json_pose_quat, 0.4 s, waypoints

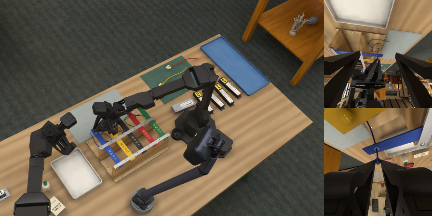R 339 -56 949, 37 55 -74, -83 57 1, 11. L 352 71 991, -7 -58 -81, 99 -12 1, 66. Camera -257 546 2343, 27 -52 -81, -76 -63 15
{"right": {"position": [0.339, -0.056, 0.949], "rotation": [0.315, -0.434, 0.827, 0.170], "gripper": 0.011}, "left": {"position": [0.352, 0.071, 0.991], "rotation": [0.204, 0.715, 0.630, -0.226], "gripper": 0.066}}

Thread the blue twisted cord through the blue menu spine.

{"right": {"rotation": [0.315, -0.435, 0.827, 0.170], "gripper": 0.009}, "left": {"rotation": [0.203, 0.715, 0.629, -0.227]}}
